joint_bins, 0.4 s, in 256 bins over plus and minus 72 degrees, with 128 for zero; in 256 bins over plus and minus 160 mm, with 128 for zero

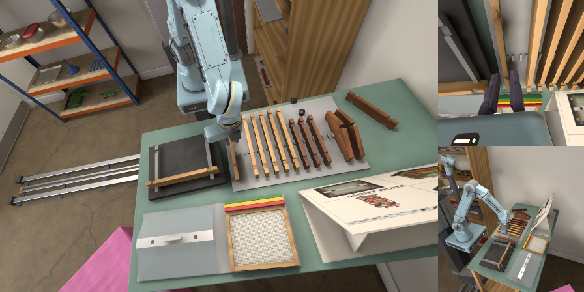R joints -25 25 -12 117 -3 44 -12, 480 121 95, 1 1 -100, -16 99 0, 18. Torso joints 497. Base. Camera 821 139 650, -51 -11 -86, 11 98 -19

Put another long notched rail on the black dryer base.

119 131 124 130 134 123 144 65 128 128 128 128
